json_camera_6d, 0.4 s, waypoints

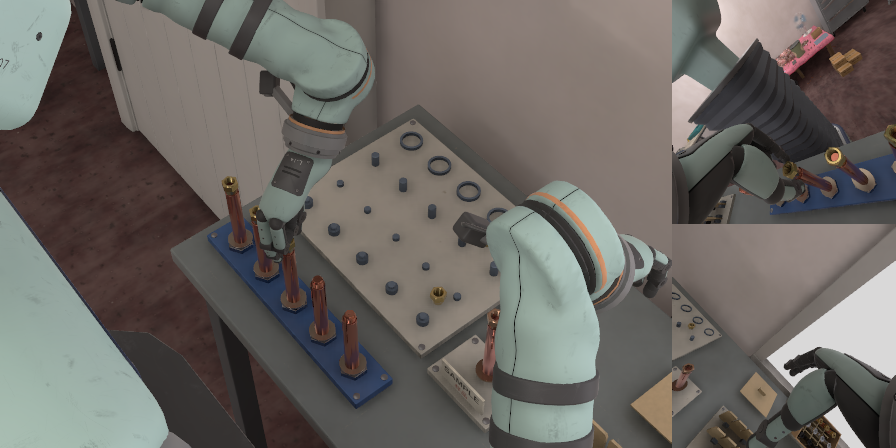R 221 73 867, 4 63 78, 80 -49 36, 81, tips 13 -10 103, 18 89 104, 3 90 105. L -53 17 1120, 4 62 78, 46 -71 54, 16, tips 13 -19 105, 12 -60 106, 5 -36 61. Base. Camera 998, -4 -63 -78
{"right": {"position": [0.221, 0.073, 0.867], "rotation": [-0.604, -0.602, 0.521, 0.796, -0.491, 0.355], "gripper": 0.081, "thumb": [0.013, -0.010, 0.103], "index": [0.018, 0.089, 0.104], "middle": [0.003, 0.090, 0.105]}, "left": {"position": [-0.053, 0.017, 1.120], "rotation": [-0.889, -0.335, 0.311, 0.456, -0.705, 0.543], "gripper": 0.016, "thumb": [0.013, -0.019, 0.105], "index": [0.012, -0.060, 0.106], "middle": [0.005, -0.036, 0.061]}, "base": [0.000, 0.000, 0.000]}

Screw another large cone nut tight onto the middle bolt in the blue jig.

{"right": {"position": [0.221, 0.072, 0.867], "rotation": [-0.604, -0.602, 0.522, 0.796, -0.491, 0.354], "gripper": 0.081, "thumb": [0.013, -0.010, 0.103], "index": [0.018, 0.089, 0.104], "middle": [0.003, 0.090, 0.105]}, "left": {"position": [-0.054, 0.017, 1.120], "rotation": [-0.936, 0.300, -0.184, -0.348, -0.721, 0.599], "gripper": 0.016, "thumb": [0.013, -0.019, 0.105], "index": [0.012, -0.060, 0.106], "middle": [0.005, -0.036, 0.062]}, "base": [0.000, 0.000, 0.000]}
